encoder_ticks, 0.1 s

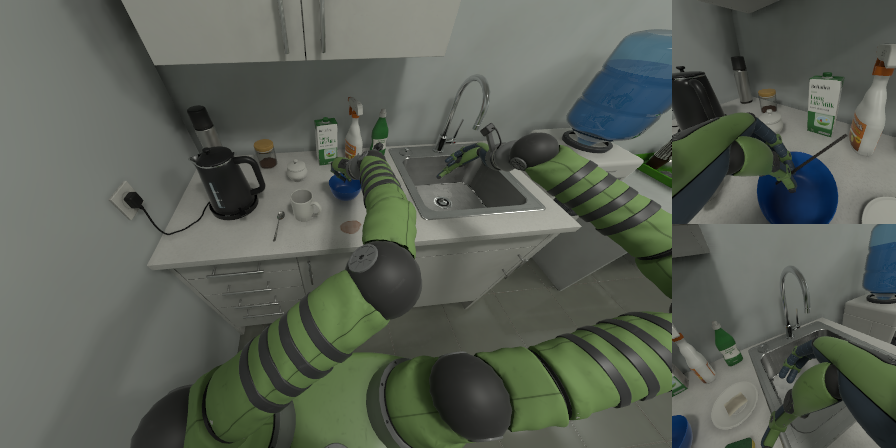R joints -90 -53 -67 114 -94 59 91, 609 -421 202, 43 48 -77, 74 -67 0, 75, tips 15 -4 144, 23 86 144, 7 85 143. L joints 104 -77 108 79 8 36 96, 728 -126 101, 47 -18 -86, -58 -80 -15, 2, tips 15 -32 146, 23 -49 144, 6 -50 144. Torso joints 417. Camera 50 -12 618, 66 -7 -75, -11 -99 0
1026,1440,1285,3347,974,2717,3086,75,15,-4,144,23,86,144,7,85,143,3226,1168,3279,2950,2144,2462,3139,2,15,-32,146,23,-49,144,6,-50,144,417

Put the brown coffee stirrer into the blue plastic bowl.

1026,1440,1285,3348,974,2717,3086,75,15,-4,144,23,85,144,6,85,143,3221,1163,3276,2971,2142,2415,3136,0,16,-38,146,22,-46,142,6,-47,143,418
